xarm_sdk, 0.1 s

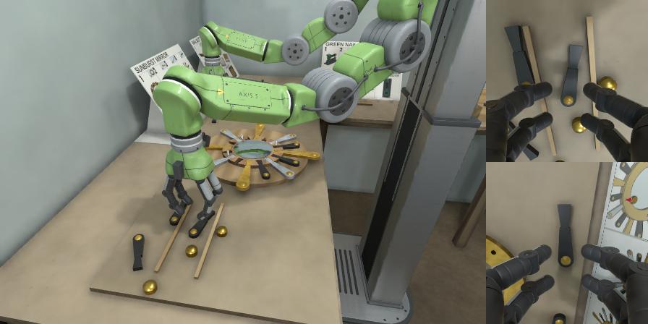R 605 -211 885, 0 0 -100, 99 12 0, 29, tips 19 -23 146, 18 22 146, -18 23 147, -18 -22 147. L 486 429 886, 0 0 -100, -99 16 0, 31, tips 19 24 146, 18 -23 147, -18 -23 147, -18 23 147. Base. Camera 297 904 1304, 15 -84 -52, -99 -17 0
right.set_servo_cartesian([605.3, -211.5, 885.3, -179.8, -0.1, 97.0])
right.set_gripper_position(196)
right.move_thumb(18.5, -22.6, 146.2)
right.move_index(18.4, 22.4, 146.1)
right.move_middle(-18.4, 23.0, 146.9)
right.move_ring(-18.4, -22.2, 146.7)
left.set_servo_cartesian([485.6, 429.2, 886.4, 179.7, -0.1, -99.3])
left.set_gripper_position(208)
left.move_thumb(18.9, 23.7, 146.3)
left.move_index(18.4, -23.1, 146.5)
left.move_middle(-18.4, -23.1, 146.5)
left.move_ring(-18.4, 23.0, 146.5)
base.move(0.0, 0.0, 0.0)

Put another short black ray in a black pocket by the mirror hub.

right.set_servo_cartesian([602.5, -209.0, 887.9, -180.0, 0.2, 97.0])
right.set_gripper_position(192)
right.move_thumb(18.5, -22.3, 146.2)
right.move_index(18.4, 22.3, 146.0)
right.move_middle(-18.4, 22.9, 147.0)
right.move_ring(-18.4, -22.1, 146.8)
left.set_servo_cartesian([483.2, 431.9, 886.6, 180.0, -0.3, -99.3])
left.set_gripper_position(207)
left.move_thumb(18.9, 23.7, 146.2)
left.move_index(18.4, -22.9, 146.8)
left.move_middle(-18.4, -22.7, 146.5)
left.move_ring(-18.4, 23.6, 146.5)
base.move(-1.3, 1.0, 0.0)
